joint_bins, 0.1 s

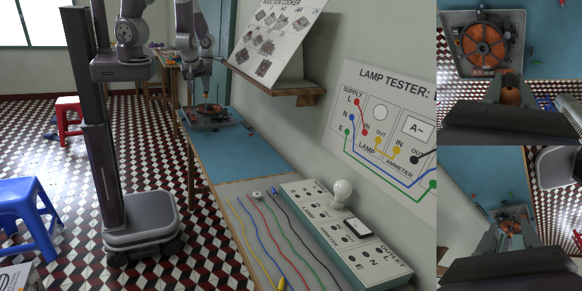R joints 31 12 29 136 96 26 152, 311 -227 269, 30 33 -90, -95 18 -25, 48. L joints -34 34 31 86 0 29 -158, 399 -37 211, 0 0 -100, -20 -98 0, 33. Torso joints 885. Base. Camera 40 -1300 603, 29 82 -49, 95 -31 5

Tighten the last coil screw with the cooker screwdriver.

128 128 128 128 128 128 128 131 128 128 128 128 128 128 128 62 128 128 128 128
